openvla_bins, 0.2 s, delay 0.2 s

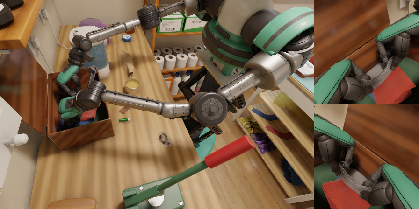R -350 -35 673, 6 79 61, -77 43 -48, 1, tips 16 36 126, 22 51 126, 4 52 126, -13 47 122, -28 49 109. L -313 27 625, -14 37 92, 99 1 15, 0, tips 16 -38 125, 23 -53 127, 4 -52 126, -13 -47 121, -28 -49 110. Base. Camera 614, 10 -62 -78

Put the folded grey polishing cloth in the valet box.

129 129 131 130 129 126 0 128 128 128 128 128 128 128 128 128 128 128 128 128 128 128 129 129 130 129 130 126 0 128 128 128 128 128 128 128 128 128 128 128 128 128 128 128 128 128 128
